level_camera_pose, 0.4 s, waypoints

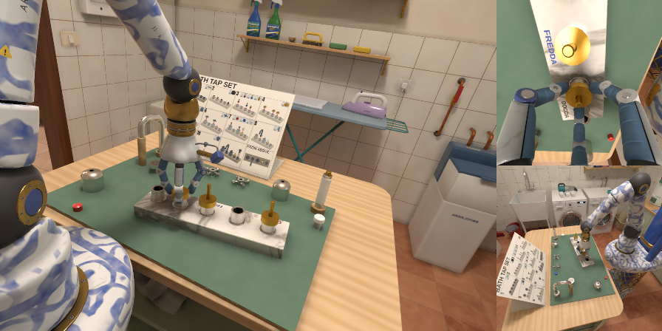R -116 362 557, 0 100 -1, -78 0 -62, 38, tips 0 -28 146, 23 13 147, -23 13 147. Base. Camera 440, 6 44 90, 99 -13 0
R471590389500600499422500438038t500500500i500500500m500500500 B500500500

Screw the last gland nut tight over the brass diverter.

R471591389500600499407500464019t500531484i463479472m537478472
